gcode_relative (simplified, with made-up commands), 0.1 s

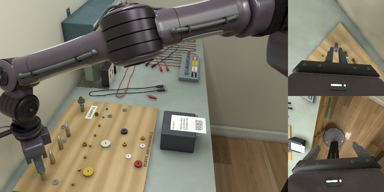R 300 -67 323, 0 0 -100, 0 -100 0, 110. L 150 759 72, 0 0 -100, 98 22 0, 16. Base. Camera -377 631 635, 78 -25 -58, -30 -95 1

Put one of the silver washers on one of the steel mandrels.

T2 G91 G1 X0.5 Y-0.5 Z-2.4 A0.0 B0.0 C0.0 S0.2
